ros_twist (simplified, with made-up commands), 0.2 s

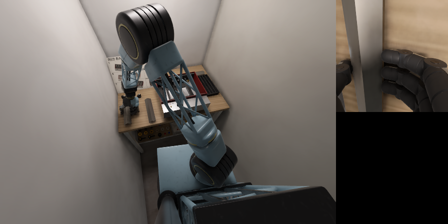R 553 428 6, -3 19 -98, 14 -97 -19, 50, tips 0 -82 174, 30 -8 162, 0 -8 162, -30 -8 161. Base. Camera 9 195 795, 53 -7 -84, -13 -99 0

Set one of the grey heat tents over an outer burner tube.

twist: {linear: {x: 0.000, y: -0.005, z: 0.095}, angular: {x: 0.00, y: 0.00, z: 0.00}}
gripper: {position: 0.035}
thumb: {thumb_x: 0.000, thumb_y: 0.000, thumb_z: 0.000}
index: {index_x: 0.000, index_y: 0.000, index_z: 0.000}
middle: {middle_x: 0.000, middle_y: 0.000, middle_z: 0.000}
ring: {ring_x: 0.000, ring_y: 0.000, ring_z: 0.000}
cmd_vel: {linear: {x: 0.000, y: 0.000}, angular: {z: 0.00}}
